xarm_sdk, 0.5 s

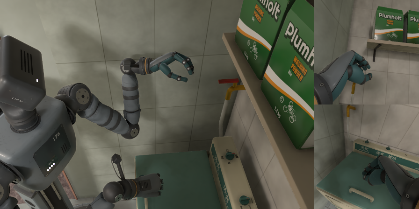R 364 158 941, -11 47 -88, 84 52 17, 0, tips 14 42 124, 21 51 126, 4 49 125, -13 51 122, -27 53 109. L 379 410 1269, 94 -16 -31, -34 -62 -71, 15, tips 15 -29 124, 21 -58 126, 4 -60 125, -12 -60 122, -28 -61 109. Camera 585 -285 1881, -29 62 -73, 91 42 0
right.set_servo_cartesian([364.3, 158.3, 941.1, 169.1, -26.6, 126.8])
right.set_gripper_position(0)
right.move_thumb(14.4, 41.6, 123.7)
right.move_index(21.4, 51.3, 125.7)
right.move_middle(4.2, 49.4, 125.3)
right.move_ring(-12.5, 50.7, 121.5)
right.move_little(-27.1, 53.0, 109.4)
left.set_servo_cartesian([379.1, 410.1, 1269.2, -113.4, -39.0, -84.2])
left.set_gripper_position(131)
left.move_thumb(15.4, -29.3, 124.4)
left.move_index(20.8, -58.1, 125.7)
left.move_middle(4.3, -60.0, 125.4)
left.move_ring(-12.3, -60.0, 121.6)
left.move_little(-27.9, -61.0, 109.3)

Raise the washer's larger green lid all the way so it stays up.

right.set_servo_cartesian([364.2, 158.2, 941.2, 169.1, -26.6, 126.8])
right.set_gripper_position(2)
right.move_thumb(14.5, 44.4, 122.6)
right.move_index(21.3, 49.4, 124.9)
right.move_middle(4.3, 48.8, 125.0)
right.move_ring(-12.9, 50.5, 121.9)
right.move_little(-27.0, 53.1, 109.4)
left.set_servo_cartesian([379.2, 410.1, 1269.1, -113.4, -39.0, -84.2])
left.set_gripper_position(1)
left.move_thumb(15.1, -38.6, 124.4)
left.move_index(20.8, -50.4, 125.7)
left.move_middle(4.3, -50.5, 125.5)
left.move_ring(-12.3, -50.4, 121.7)
left.move_little(-28.0, -53.4, 109.3)
